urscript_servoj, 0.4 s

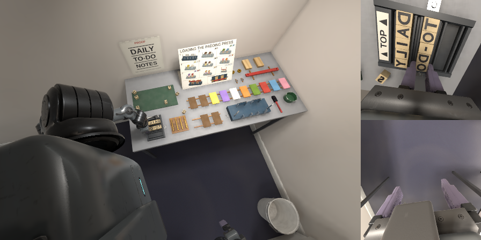R joints -23 13 -13 121 54 -99 -36, 275 -281 971, 0 0 -100, 0 -100 0, 94. L joints -49 21 17 102 -41 -48 -154, 90 409 833, 0 0 -100, -18 -98 0, 25. Torso joints 647. Base. Head 66 69. Camera 183 51 1755, 15 33 -93, 91 -41 0
servoj([-0.3970, 0.2329, -0.2220, 2.1036, 0.9353, -1.7242, -0.6332]) # right
rq_move(0) # right
servoj([-0.8501, 0.3584, 0.3039, 1.7798, -0.7217, -0.8340, -2.6846]) # left
rq_move(188) # left
set_torso([0.647])
set_base([0.000, 0.000, 0.0000])
set_head([1.1504, 1.1992])

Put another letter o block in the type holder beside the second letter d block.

servoj([-0.8514, 0.3588, 0.3034, 1.7794, -0.7193, -0.8306, -2.6858]) # left
rq_move(147) # left
set_base([0.000, 0.000, -0.0002])
